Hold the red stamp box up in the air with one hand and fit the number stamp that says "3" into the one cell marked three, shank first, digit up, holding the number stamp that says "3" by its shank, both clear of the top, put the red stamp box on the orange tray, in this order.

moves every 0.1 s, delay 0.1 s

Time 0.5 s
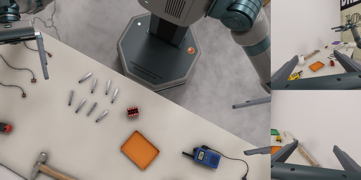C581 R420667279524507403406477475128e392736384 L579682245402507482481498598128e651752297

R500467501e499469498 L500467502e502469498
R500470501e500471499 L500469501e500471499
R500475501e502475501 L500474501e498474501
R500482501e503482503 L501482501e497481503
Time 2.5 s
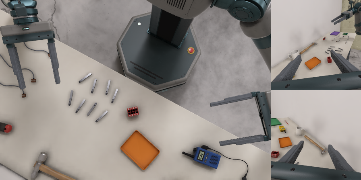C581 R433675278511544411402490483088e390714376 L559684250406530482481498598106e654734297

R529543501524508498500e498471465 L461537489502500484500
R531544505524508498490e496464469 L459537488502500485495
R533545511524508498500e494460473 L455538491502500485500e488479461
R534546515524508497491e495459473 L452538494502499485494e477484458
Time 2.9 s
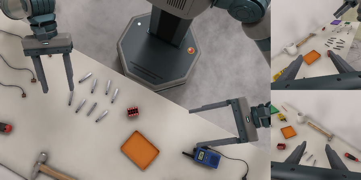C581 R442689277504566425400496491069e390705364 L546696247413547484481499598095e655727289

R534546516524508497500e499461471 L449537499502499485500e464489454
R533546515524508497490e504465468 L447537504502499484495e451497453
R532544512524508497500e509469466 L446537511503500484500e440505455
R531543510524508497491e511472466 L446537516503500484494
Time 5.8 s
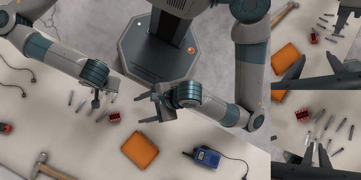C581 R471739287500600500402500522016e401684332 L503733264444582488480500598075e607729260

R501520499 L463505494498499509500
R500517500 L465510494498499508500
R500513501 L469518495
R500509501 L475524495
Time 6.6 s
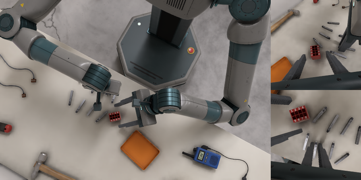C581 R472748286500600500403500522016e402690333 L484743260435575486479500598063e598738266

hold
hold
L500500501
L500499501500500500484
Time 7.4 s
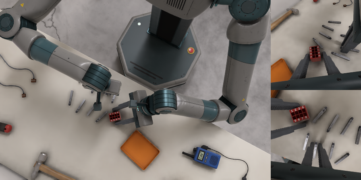C581 R472748286500600500403500522016e402690333 L481746260435575486479501598047e597740268

L501499501500500500460
L500499501500500500490
L500499501500500500490
L500499501500500500490
hold
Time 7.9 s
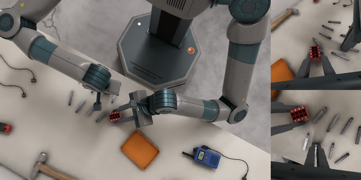C581 R472748286500600500403500522007e402690333 L481746260435575486479500598032e597740268

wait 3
R500495501 L500494501
R500489500 L500488501
R502480498497498498500 L501478500
R503474494495496496500 L502472499500501500500
R505471490491492494500 L504469497500503500500
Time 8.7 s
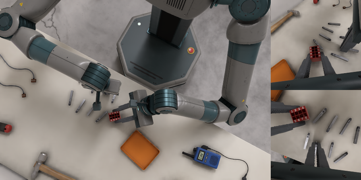C581 R472745285501600499402501521007e402688333 L481742259435575486479500598032e596739266

R506471485487489492500 L506471496500506500500
R508473483485487491500 L508474494500507500500
R509474481483487489500 L509477493500508500500
R510475481483486489500 L509478493500509500500
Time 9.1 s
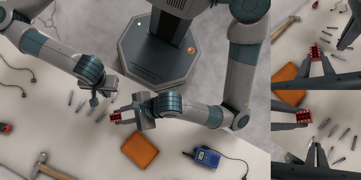C581 R474736280510598485401512509007e398685336 L483733258434575490485500599032e596733261

R510474481482486489500 L510478493500509500500
R510474481482486489500 L510478493500509500500
R509473481482486489500 L510478493500508500500
R510473482483486489500 L510478492500508500500
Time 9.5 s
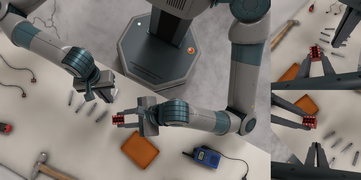C581 R477727274526592469403524489007e394687342 L486726255434575497495500600032e599727256

R509473482483486489500 L510479493500509500500
R510472482483486489500 L511479492500509500500
R509473482482486489500e493510518 L511479493500509500500
R510472483482486489500 L511478493500508500500
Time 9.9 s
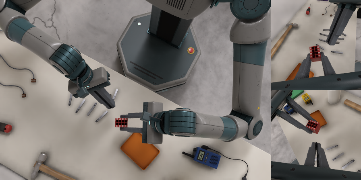C581 R480719267542580458410531469007e391690348 L490719252434575503505500600032e601721253

R510472484482486489500 L510478493500508500500
R510472484483486488500 L510478492500508500500
R510471484482486488500 L510479492500508500500
R510471484483486488500 L510479493500508500500
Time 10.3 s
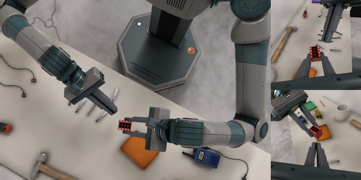C581 R483710262559565452421533448007e390693353 L493712249434575510515500599032e603716250

R509471485482486489500 L510480494500508500500
R509471485482486489500 L508484495500506500500
R509471486482486489500 L506488496500505500500
R509471486482486489500 L503493498
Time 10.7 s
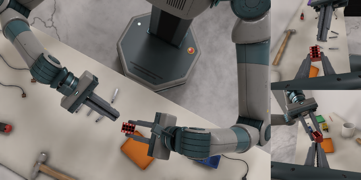C581 R486701256574547452435530430007e391699354 L496706247435575515523500597032e604711247

R509471487483486489500
R509470487483486489500
R509471487483486489500
R508471487482486489500
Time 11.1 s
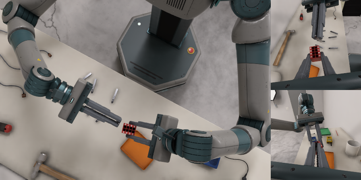C581 R489691251586528458451522415007e396706351 L496705246436575516525500597032e604710247

R508472488482487489500
R510476490483487489500
R512483492485488490500
R513493495487490492500
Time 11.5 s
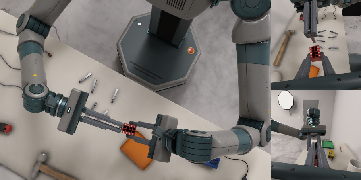C581 R491683247594510468467509406007e406713343 L496705246436575516525500597032e604710247

R512502497490493494500
R509507499494496496500
R505507501
hold
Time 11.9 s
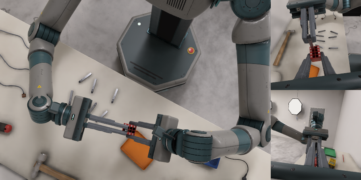C581 R495683245597500476476501403007e414719338 L497705246436575516525500597032e604710247

hold
R500500501
hold
R500499501
hold
R500499501
R500500501500499500500
R500502501
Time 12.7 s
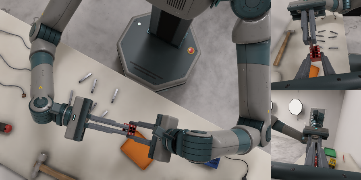C581 R495684245597500476476501403007e415720338 L497705246436575516525500597032e604710247

R500502501
R500504501
R500504502
R500505502
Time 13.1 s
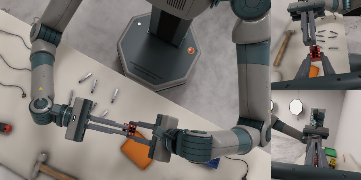C581 R495685245597500477477501403007e415720337 L496705246436575516525500597032e604710247

R500504502
R500503501
hold
hold
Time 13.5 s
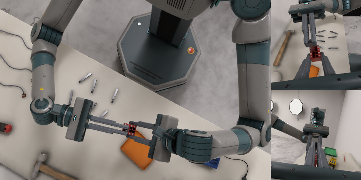C581 R495687245597500477477501403007e416721338 L496705246436575516525500597032e604710247

R500500502499500500500
hold
R500499502
R500499501
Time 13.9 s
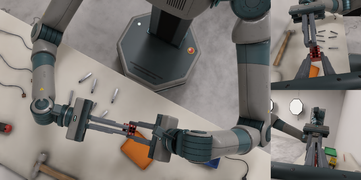C581 R495688245597500477477500403007e416721338 L496705246436575516525500597032e604710247

R500502501
R500507501
R500512501
R500515502
R500514502
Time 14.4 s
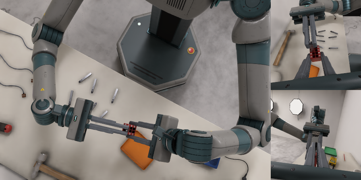C581 R495690245597500477477500403007e416722338 L497705246436575516525500597032e604710247

R500513501
R500510501
R500507501
hold
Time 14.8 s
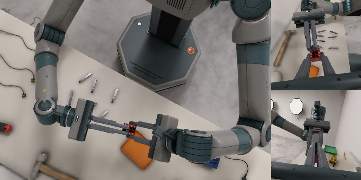C581 R495694245597500477477500403007e417725340 L497705246436575516525500597032e604710247

R500502501
hold
hold
R500499501
R500498502500500501513
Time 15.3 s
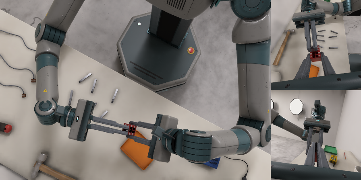C581 R495695245597499477477500403007e418725340 L497706246436575516524500597032e604710247

hold
hold
R500498501
R499498501
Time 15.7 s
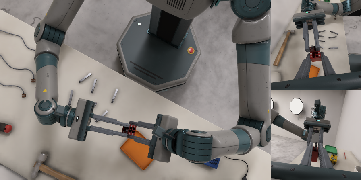C581 R495695245597500477477500403020e417725340 L496705246435575516525500597032e604710247

R494498502
R487496505500500500506 L501500501
R472493508 L501503499500497500500
R459489511500500500509 L502508497500494500500
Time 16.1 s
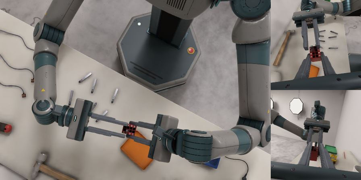C581 R493694246597500477477500403026e417724340 L497706246436575516525500597032e604710247

R446486514 L503517492500488500500e510515510
R442484515500500500505 L505524488500483500500
R447484514 L507530485500480501500
R458487511 L508532483499478500500
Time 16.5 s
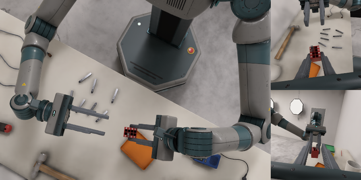C581 R476690250597500476476500403040e410721345 L498712243434575507511500599032e607713249

R475491507 L509533482499478500500
R488496504 L509533482499478500500
L509533483500478500500
L509534483500479500500
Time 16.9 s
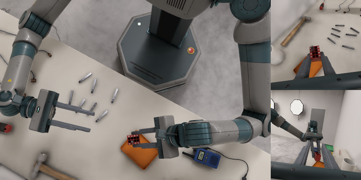C581 R467688252597500477477500403040e406718347 L500723237434575490486500599032e613720255

L509534484500483500500
L509535485499489500500
L509534486499494500500
L509532487
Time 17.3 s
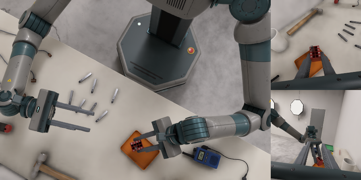C581 R467688252597500477477500403040e405718348 L503734231437575479468500595032e617726261

L507527490
L505521494
L502513498
L501507500
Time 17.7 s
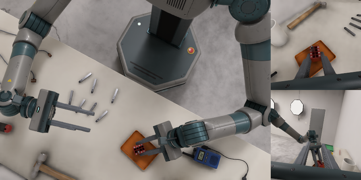C581 R467688252597500477477500403040e405718347 L505744228437574478467500594032e621729265

hold
L500500501
hold
hold
L500499501500500500522
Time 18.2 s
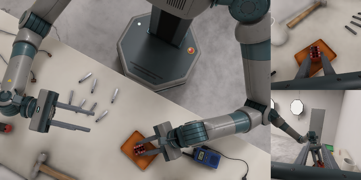C581 R467688252597500477477500403040e406718347 L505745228437574477467501594032e622730266

hold
hold
hold
L502496502
L506490504
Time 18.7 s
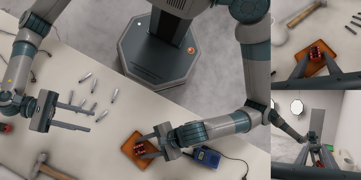C581 R467688252597500477477500403040e406718347 L505745228437575477467501594054e621730266

L512479506500500500503
L519467508
L525455509500500500508
L529447511
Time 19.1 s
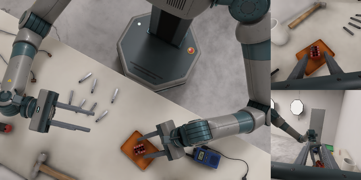C581 R467688252597500477477500403040e406718347 L508740229437574477467501594057e624727265

L529447511500500500504
L525453511e513476489
L518466508e508485493
L510481505e503492496
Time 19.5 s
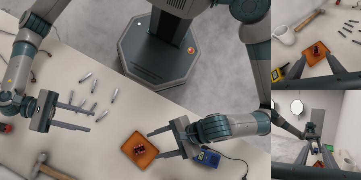C581 R467688252597500477477500403040e406718347 L518723232437574477466501594070e631718261

hold
hold
hold
hold
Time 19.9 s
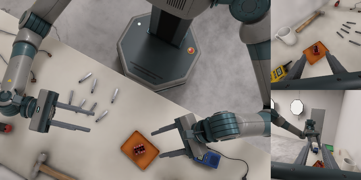C581 R467688252597500477477500403040e405718347 L520719233437574477467500594070e632716260

hold
hold
hold
hold
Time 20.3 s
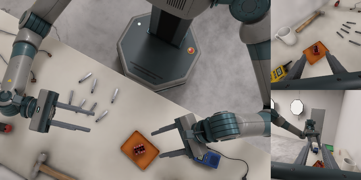C581 R467688252597500477477500403040e406718347 L520719233437574477467500594070e632716260

hold
hold
hold
hold
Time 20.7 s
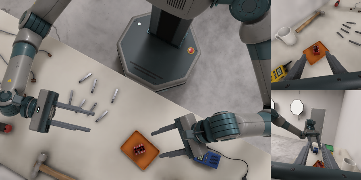C581 R467688252597500477477500403040e406718347 L520719233437574477467500594070e632716260

done
